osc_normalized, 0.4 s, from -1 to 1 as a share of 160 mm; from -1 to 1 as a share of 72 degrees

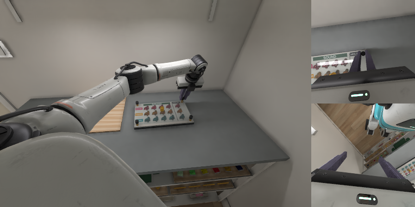R 291 -232 383, 0 0 -100, 0 100 0, 128. L 676 334 62, 23 27 -94, 77 -64 0, 17. Base. Head 43 39. Camera 131 58 488, 57 53 -63, 68 -73 0

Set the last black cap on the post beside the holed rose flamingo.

[0.000, 0.000, 0.000, 0.000, 0.000, 0.000, -1.00, 0.001, 0.000, 0.076, 0.000, 0.000, 0.000, 1.00, 0.000, 0.000, 0.000, 0.000, 0.000]
